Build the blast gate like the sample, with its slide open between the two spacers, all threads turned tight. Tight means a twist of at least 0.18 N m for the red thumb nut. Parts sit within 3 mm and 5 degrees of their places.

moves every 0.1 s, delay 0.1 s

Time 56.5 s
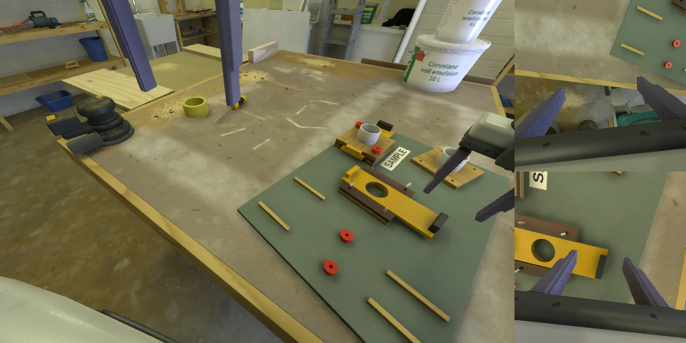C543 R602582317500600508571506430081e619507238 L475528322500600500594500466128e410479289

R543496553516477493500e498511511
R542496554517477492500
R542496554516478491500
R542496552516479490500
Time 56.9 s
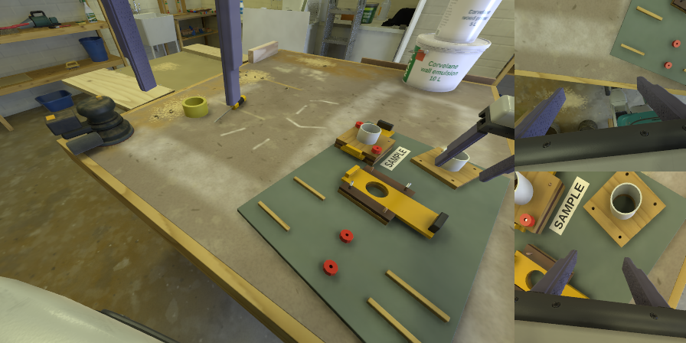C543 R620580339502595531591511460081e618513243 L475528322500600500594500466128e410478288

R539496549515480489500
R531500538512485490500
R517507523508492493500
R507508511504497497500
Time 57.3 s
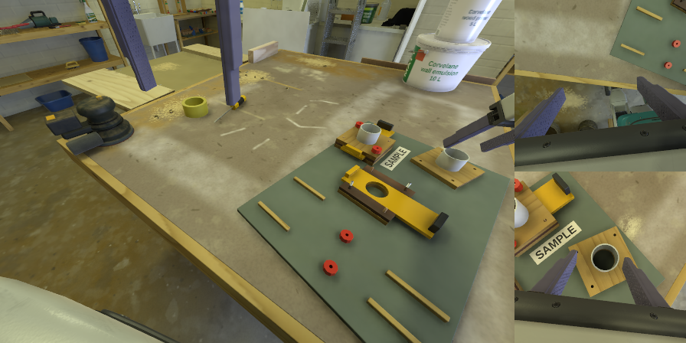C543 R636578359503587550599503489081e613522253 L475528321500600500594500466128e410478288

R503504504
hold
hold
hold
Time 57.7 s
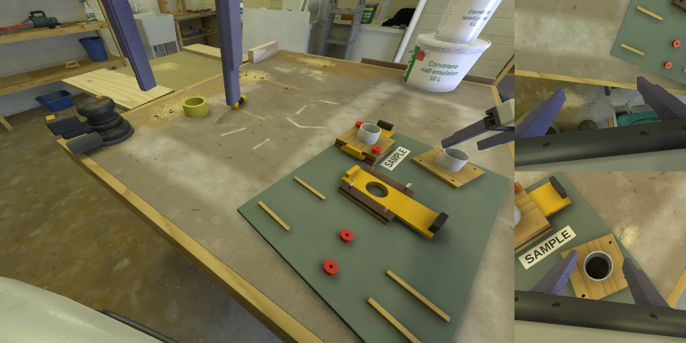C543 R638581362504585553600501492081e613524255 L475528321500600500594500466128e410478288

R500509499
R499518497500500499500
R499522497
R500519499
